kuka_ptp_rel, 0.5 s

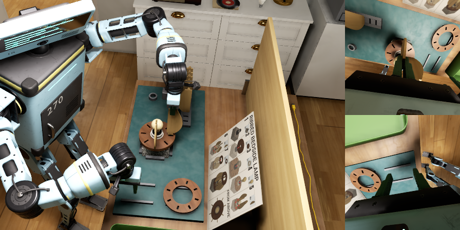R joints 89 38 -76 97 81 -97 -53, 486 -187 161, 0 2 -100, -93 -36 -1, 56. L joints 122 29 -104 87 -72 87 76, 511 153 268, 0 0 -100, 35 -94 0, 5. Torso joints 498. Base. Camera 860 -719 1282, -25 62 -74, 91 42 5

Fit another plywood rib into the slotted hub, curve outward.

L: PTP_REL {A1 -0.94, A2 0.09, A3 -0.41, A4 -0.01, A5 -0.73, A6 -0.93, A7 0.43}
L: GRIP(0.4)
